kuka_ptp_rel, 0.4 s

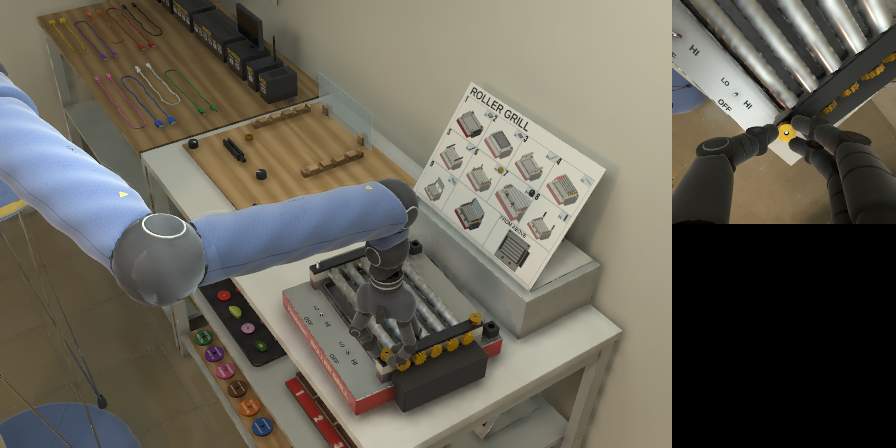R joints 57 86 -72 92 -74 -4 150, 559 -800 1017, 2 -2 -100, 57 -82 3, 14, tips 0 -18 176, 15 18 177, -15 17 177. Torso joints 916. Base. Camera -151 -1535 2160, 48 61 -63, 78 -62 0

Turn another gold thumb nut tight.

PTP_REL {A1 5.45, A2 -0.07, A3 -5.93, A4 0.08, A5 0.32, A6 -0.12, A7 18.80}
GRIP(0.0)
